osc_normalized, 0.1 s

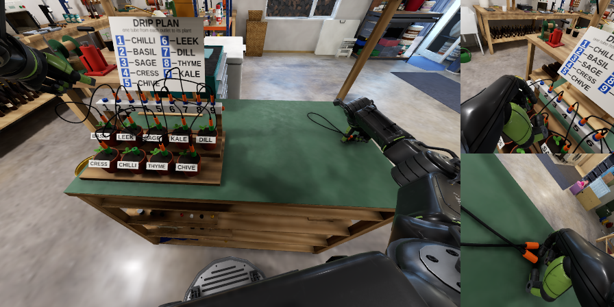R 489 -664 -2, -5 1 -100, 4 -100 -1, 13, tips 18 27 106, 17 67 108, 7 43 74, -10 40 66, -21 40 60. L 563 254 325, 57 -41 -72, -58 -82 1, 11, tips 17 -29 106, 18 -66 108, 6 -44 74, -10 -40 66, -21 -40 59. Base. Camera 99 -18 493, 65 -14 -74, -21 -98 0

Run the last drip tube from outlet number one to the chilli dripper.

[0.013, -0.007, 0.000, 0.000, 0.000, 0.000, 0.72, 0.000, 0.000, 0.000, 0.000, 0.000, 0.000, 0.000, 0.000, 0.000, 0.000, 0.000, 0.000, 0.000, 0.000, 0.000, 0.000, 0.000, 0.000, 0.000, 0.000, 0.000, 0.76, 0.000, 0.000, 0.000, 0.000, 0.000, 0.000, 0.000, 0.000, 0.000, 0.000, 0.000, 0.000, 0.000, 0.000, 0.000, 0.000, 0.000, 0.000]
